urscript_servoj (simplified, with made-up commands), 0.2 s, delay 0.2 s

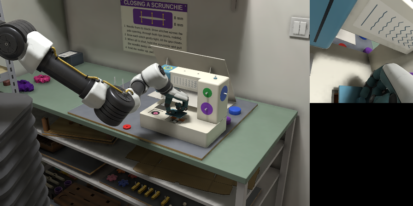R joints -3 52 86 19 -66 65, 396 -618 908, 0 0 -100, 51 -86 0, 3, tips 17 33 106, 18 58 108, 7 43 71, -10 41 64, -21 39 57. Torso joints 431. Base. Camera -916 -668 1570, 90 10 -42, 9 -100 -2
servoj([-0.0440, 0.9007, 1.5050, 0.3237, -1.1562, 1.1368])
rq_move(247)
set_thumb([0.017, 0.033, 0.106])
set_index([0.018, 0.058, 0.108])
set_middle([0.007, 0.043, 0.071])
set_ring([-0.010, 0.041, 0.064])
set_little([-0.021, 0.039, 0.057])
set_torso([0.431])
set_base([0.000, 0.000, 0.0000])

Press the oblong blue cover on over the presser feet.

servoj([-0.0090, 0.8302, 1.4296, 0.2667, -1.1112, 1.0995])
rq_move(249)
set_thumb([0.018, 0.033, 0.106])
set_index([0.018, 0.057, 0.107])
set_middle([0.006, 0.043, 0.072])
